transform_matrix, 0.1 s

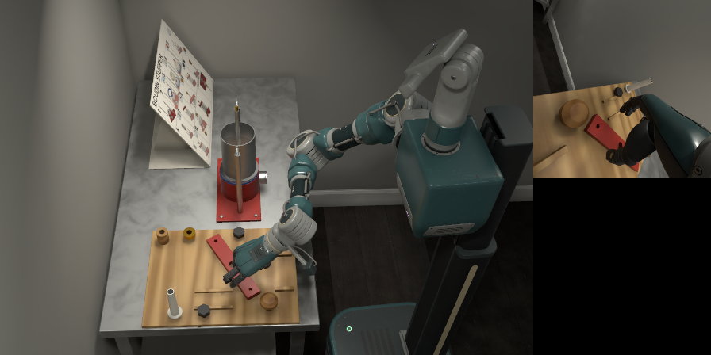R 477 13 78, 19 -30 -93, 89 46 4, 74, tips 15 4 124, 23 92 126, 6 93 125, -9 40 66, -21 39 60. Base. Camera 518 886 1428, -7 -66 -75, -99 11 0
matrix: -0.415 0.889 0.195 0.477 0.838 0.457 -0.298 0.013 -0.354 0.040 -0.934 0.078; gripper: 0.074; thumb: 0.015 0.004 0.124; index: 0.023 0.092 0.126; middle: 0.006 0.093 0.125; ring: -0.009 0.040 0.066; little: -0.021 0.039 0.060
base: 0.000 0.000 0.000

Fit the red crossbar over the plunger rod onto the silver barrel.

matrix: -0.438 0.891 0.115 0.489 0.877 0.452 -0.165 -0.012 -0.199 0.028 -0.980 0.093; gripper: 0.059; thumb: 0.015 0.010 0.124; index: 0.024 0.083 0.125; middle: 0.006 0.085 0.125; little: -0.021 0.039 0.059
